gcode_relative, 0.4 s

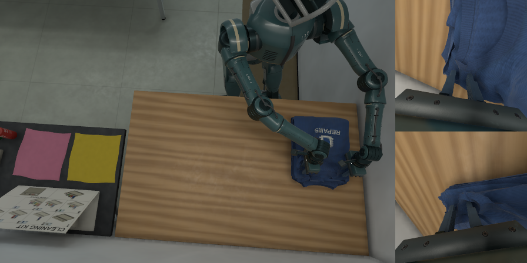R 637 21 859, 31 -2 -95, -90 30 -30, 26. L 695 208 846, 30 -7 -95, -91 29 -31, 26. Base. Camera 590 -488 2018, -21 4 -98, 24 97 -1

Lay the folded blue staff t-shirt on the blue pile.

T1 G91 G1 X-2.6 Y0.7 Z-5.0 A-0.2 B1.5 C0.0 S20.4
T2 G91 G1 X-2.7 Y0.7 Z-5.0 A0.5 B1.9 C0.0 S20.5
